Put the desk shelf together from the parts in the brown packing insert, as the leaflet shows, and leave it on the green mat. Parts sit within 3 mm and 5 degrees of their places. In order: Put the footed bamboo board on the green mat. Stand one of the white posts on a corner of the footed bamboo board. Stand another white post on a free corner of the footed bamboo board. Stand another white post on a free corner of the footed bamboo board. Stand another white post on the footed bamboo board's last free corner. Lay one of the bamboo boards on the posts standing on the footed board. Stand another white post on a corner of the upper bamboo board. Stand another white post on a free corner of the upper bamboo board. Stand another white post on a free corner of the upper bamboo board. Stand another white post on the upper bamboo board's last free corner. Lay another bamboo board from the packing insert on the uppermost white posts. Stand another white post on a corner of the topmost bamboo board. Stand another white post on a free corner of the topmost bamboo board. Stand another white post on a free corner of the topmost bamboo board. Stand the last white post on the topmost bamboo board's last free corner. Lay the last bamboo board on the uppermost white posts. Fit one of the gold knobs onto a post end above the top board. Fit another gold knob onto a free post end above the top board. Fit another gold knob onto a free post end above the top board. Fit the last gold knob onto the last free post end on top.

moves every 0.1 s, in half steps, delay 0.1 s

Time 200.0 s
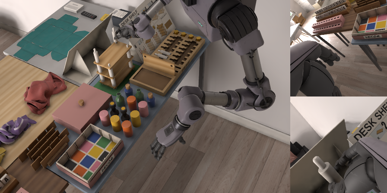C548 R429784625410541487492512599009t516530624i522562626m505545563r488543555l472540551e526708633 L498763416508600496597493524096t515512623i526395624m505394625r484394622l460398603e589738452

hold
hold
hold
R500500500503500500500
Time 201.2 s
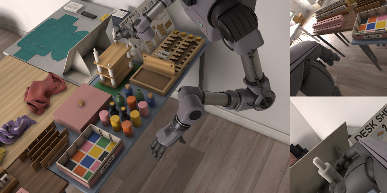C548 R429785625410541490492506599008t514530624i522562626m505545563r488543555l472540551e528711631 L498763416508600496597493524096t515512623i526395624m505394625r484394622l460398603e589738452

R500510500
R500510500
R500512500
hold
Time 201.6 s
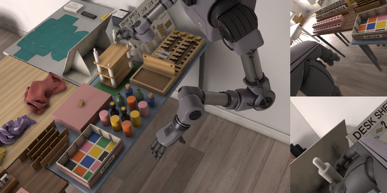C548 R429787625410541490492506599008t514530624i522562626m505545563r488543555l472540551e529713629 L498763416508600496597493524096t515512623i526395624m505394625r484394622l460398603e589738452

R500500500
hold
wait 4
Rt504520494i498479492
Rt502510498i499490497
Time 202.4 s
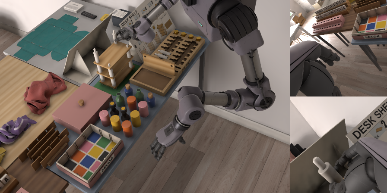C548 R429788625410541490492506599008t515530624i522562626m505545563r488543555l472540551e529714629 L498763416508600496597493524096t515512623i526395624m505394625r484394622l460398603e589738452

Rt500500499i500499500
Rt500499500i500501500
hold
Ri500500499
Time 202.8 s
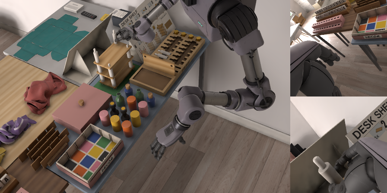C548 R429788625410542490492506599012t515528624i522564626m505545563r488543555l472540551e529714629 L498763416508600496597493524096t515512623i526395624m505394625r484394622l460398603e589738452

Rt500499500i500501500
R501500501t500495500i500505500m500500501r500499501l500500501
Rt500492500i501508500m500499505r500499505l500499504
R500500500t500495500i500506500m500498507r500498508l500499504
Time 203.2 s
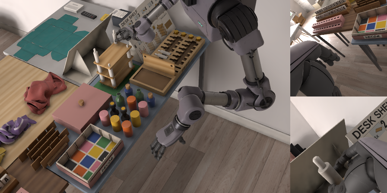C548 R429788625410542490492506599016t515525624i522567626m505545564r488542556l472540552e529714629 L498763416508600496597493524096t515512623i526395624m505394625r484394622l460398603e589738452

Ri500502500m500499507r500498507l500499504
Rm500500506r500499505l500499504
Rl500499503
R508494500r500500502l500499503
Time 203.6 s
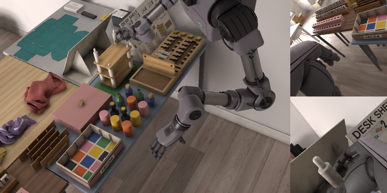C548 R429788625410542490492506599021t515521624i523571626m505543573r489540564l473539557e529714629 L498763416508600496597493524096t515512623i526395624m505394625r484394622l460398603e589738452

R524486502m500500501
R535480505
R544478506497496500500
R558494515490490498500
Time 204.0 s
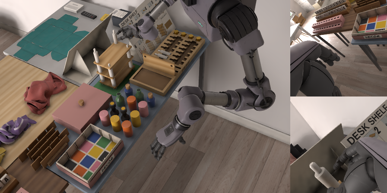C548 R435784626410542490491506599021t515521624i523571626m505543574r489540566l473538560e531710632 L498763416508600496597493524096t515512623i526395624m505394625r484394622l460398603e589738452

R576516528479480495500
R580538535466472490500
R577558538458468482500
R572568536454468472500
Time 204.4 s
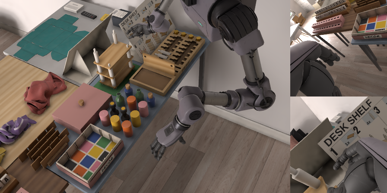C548 R451789630415542467476526594021t515521624i523571626m505543574r489540566l473538560e535697639 L498763416508600496597493524096t515512623i526395624m505394625r484394622l460398603e589737452

R567566533454472463500
R550550527467480465500
R529526516484490474500
R517514509491496481500
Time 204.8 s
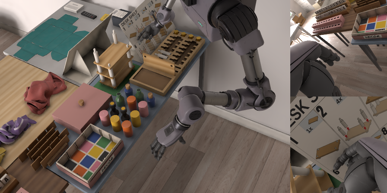C548 R463801635433545441470555578021t515521624i523571626m505543574r489540566l473538560e537693641 L498763416508600496597493524096t515512623i526395624m505394625r484394622l460398603e589738452

R511512509491498484500
R511514509492496486500
R510512507493496487500
R510510507492496486500
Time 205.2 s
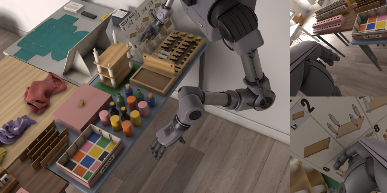C548 R467805637442549435475565572021t515521624i523571626m505543574r489540566l473538560e535692642 L498763416508600496597493524096t515512623i526395624m505394625r484394622l460398603e589738452

R513512507492496483500e519512491
R519516512495498474500
R525518515495500463500
R522516515494498459500
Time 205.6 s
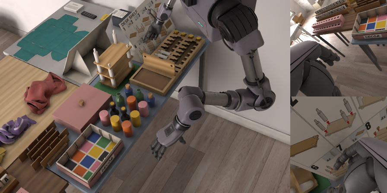C548 R471808639452555432486572568021t515521624i523571626m505543574r489540566l473538560e536693641 L499763416508600496597493524096t515512623i526395624m505394625r484394622l460398603e589738452

R528514509497500453500
R532514505504502449500
R537514504512506448500
R540510498519510447500
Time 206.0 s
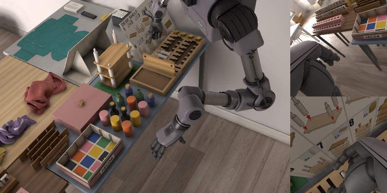C548 R479812641473569432513572568021t515521624i523571626m505543574r489540566l473538560e530690643 L498763416508600496597493524096t515512623i526395624m505394625r484394622l460398603e589738452

R548508496529512446500
R555508492537512446500
R557510488540514452500
R558514486541514456500
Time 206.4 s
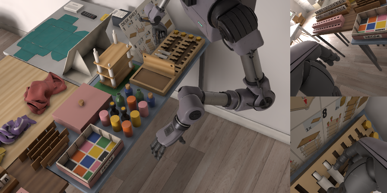C548 R491814641499587452544544578021t515521624i523571626m505543574r489540566l473538560e531694641 L498763416508600496597493524096t515512623i526395624m505394625r484394622l460398603e589738452

R553526483537512463500
R534544484522508477500
R520552486512504486500
R509546492
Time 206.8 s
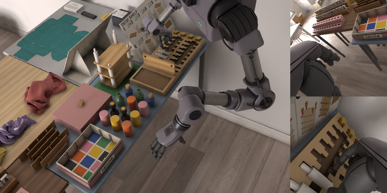C548 R501821639518594471557514581021t515521624i523571626m505543574r489540566l473538560e537713628 L498763416508600495597493524096t515512623i526395624m505394625r484394622l460398603e589738452

R503534494
hold
hold
hold
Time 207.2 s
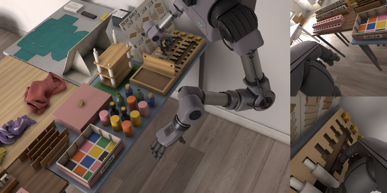C548 R502827638519594472558512581021t515521624i523571626m505543574r489540566l473538560e536720620 L498763416508600496597493524096t515512623i526395624m505394625r484394622l460398603e589738452

R499502501t500503500i499496500
R497506500i500497500
R497510500t501509499i499491498m500500499r500500499l500500499
R499510499500500503500t500502500i500499500m500500501r500499500l500499500
R501510499t501503499i500496499m500501500
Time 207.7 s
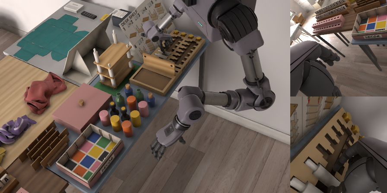C548 R501828638519594472558512581015t515525624i522566625m505543574r489540566l473538559e535721619 L498763416508600496597493524096t515512623i526395624m505394625r484394622l460398603e589738452

R503510500t500498501i500503501m500500501r500500501
R500510500
R499510501
R499510501
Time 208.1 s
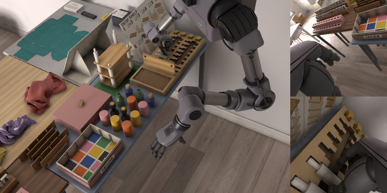C548 R501830638518594472558513581014t515526625i522566626m505543575r489540566l473537560e535723618 L498763416508600496597493524096t515512623i526395624m505394625r484394622l460398603e589738452

R500510500
R500510500
R499510499
R499508499
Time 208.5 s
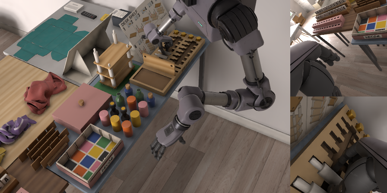C548 R501833638518594472557513581015t515526625i522567626m505543575r489540566l473537560e534725616 L498763416508600496597493524096t515512623i526395624m505394625r484394622l460398603e589738452

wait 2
Rt500500499
hold
Rt500505500i500496500
Rt500504501i500494500
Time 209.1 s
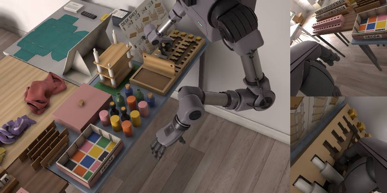C548 R501834638518594472557513581013t515527624i522567626m505543575r489540566l473537560e533725615 L498763416508600496597493524096t515512623i526395624m505394625r484394622l460398603e589738452

Rt500504500i500494499
Rt500503499m500500499
Rt501512496i499488496m500500497r500500497l500501498
Rt502520494i499481493l500500497
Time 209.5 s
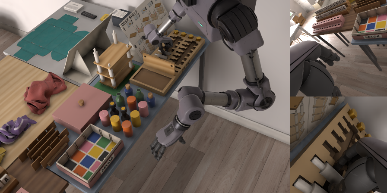C548 R501834638518594472557513581010t515529625i522564626m505543574r489540566l473537560e534725615 L498763416508600496597493524096t515512623i526395624m505394625r484394622l460398603e589738452

Rt502521493i498479492m500500497r500500497
Rt502521493i498478491m500500497r500500497l500500498
R500492500t503520493m500500497r500500497l500500498
R500478500m500500497r500500497l500500498
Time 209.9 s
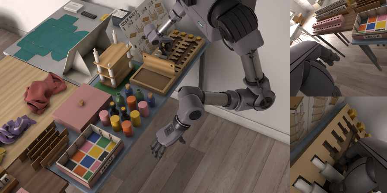C548 R501834638518594472558513581007t514531624i522563626m505543570r489540562l473537556e533725615 L498763416508600496597493524096t515512623i526395624m505394625r484394622l460398603e589738452

R499462501m500500497r500500497l500500498
R494452503497500503500
R483450505491496511500t505520493m500500497r500501497l500501498
R466454510478490523500
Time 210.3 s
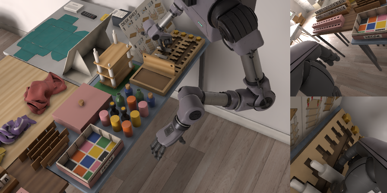C548 R500825639516594471557515581007t513531624i522563625m505543567r489540559l473537554e536719622 L498763416508600496597493524096t515512623i526395624m505394625r484394622l460398603e589738452

R452464510468486536500
R442474508460486543500t506520493m500501498r500501499l500501499
R439482502460484548500
R439484502466484551500
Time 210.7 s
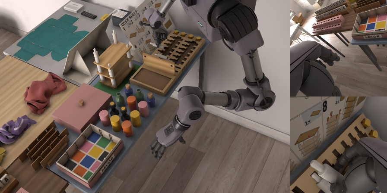C548 R489818639495587450540547578008t513531624i522563625m505544564r488542556l473539552e535702636 L498763416508600496597493524096t515512623i526395624m505394625r484394622l460398603e589738452

R445480503469486554500m500501499r500501499l500501499
R448476500474488557500
R455478499484490553500
R470482498493494539500
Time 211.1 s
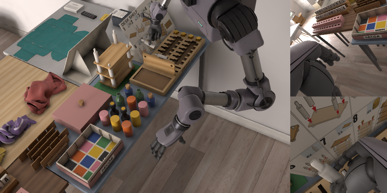C548 R476813638470567432507573568008t513531624i522563625m505545563r488543555l472540551e532693642 L498763416508600496597493524096t515512623i526395624m505394625r484394622l460398603e589738452

R480486497498498530500
R485488495498500524500
R486488494498500521500
R483486494498498524500t506521493e487492501
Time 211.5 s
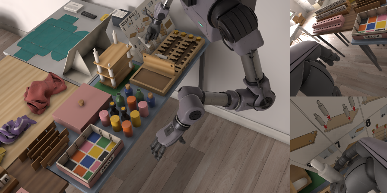C548 R471809637457557430490574567008t513531624i522563625m505545563r488543555l472540551e534692642 L498763416508600496597493524096t515512623i526395624m505394625r484394622l460398603e589738452

R475476488503500535500
R460460478510504551500
R459450465515508560500
R453438459522512559500
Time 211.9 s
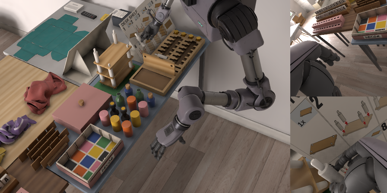C548 R463802634441545433469564571008t514531624i522563625m505545563r488543555l472540551e535692642 L498763416508600496597493524096t515512623i526395624m505394625r484394622l460398603e589738452

R452426452528518553500
R454418448531522545500
R455414438531522536500
R458420435530522526500
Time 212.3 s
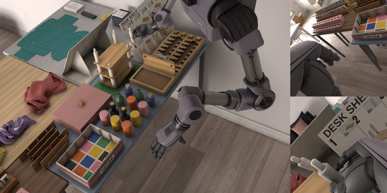C548 R452785624418533452462532587008t514531624i522563625m505545563r488543555l472540551e538693641 L498763416508600496597493524096t515512623i526395624m505394625r484394622l460398603e589738452

R469458444524518516500
R482502457515512510500
R489526474t507521493
R496530490501500501500
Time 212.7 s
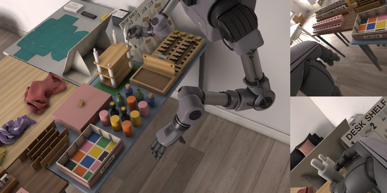C548 R447778615411531467470515594008t514531624i522563625m505545562r488543555l472540551e541701635 L498763416508600495597493524096t515512623i526395624m505394625r484394622l460398603e589738452

R499520499
hold
hold
R499500501
